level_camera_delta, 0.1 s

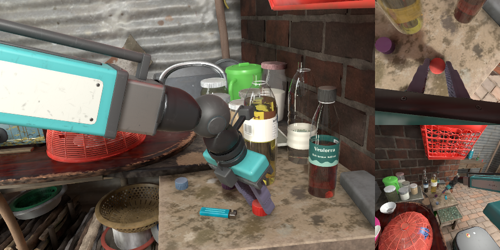R 124 403 604, 38 87 31, 63 0 -77, 36. Camera 1067, -3 33 94, 100 9 0

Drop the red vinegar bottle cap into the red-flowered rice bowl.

R500498500500500500496
